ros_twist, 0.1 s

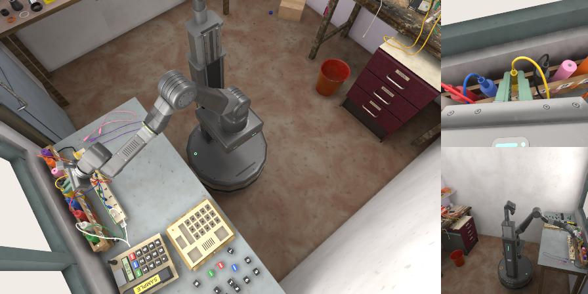R 23 -788 147, -13 -80 -58, -99 16 0, 10. Base. Camera 617 -469 1155, -34 23 -91, 60 80 -2

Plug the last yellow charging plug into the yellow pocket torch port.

twist: {linear: {x: -0.001, y: -0.004, z: 0.046}, angular: {x: 0.00, y: 0.00, z: 0.00}}
gripper: {position: 0.000}
cmd_vel: {linear: {x: 0.000, y: 0.000}, angular: {z: 0.00}}
